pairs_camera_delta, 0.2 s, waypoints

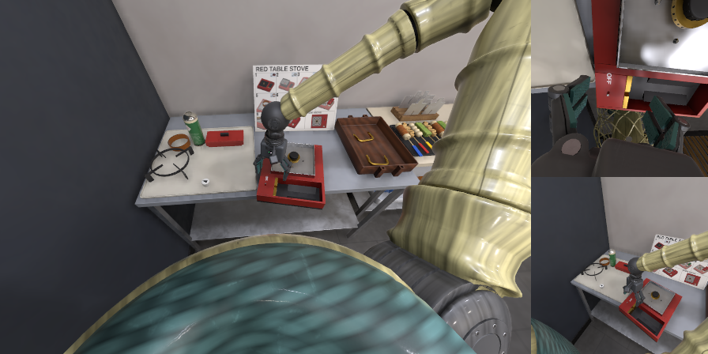R 27 -21 693, -1 68 74, 95 25 -21, 97. Head -17 53. Camera 655, 0 -61 -80

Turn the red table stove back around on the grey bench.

position x=-13 y=+23 z=+4 rotation rx=-0.8 ry=-6.9 rz=-6.2
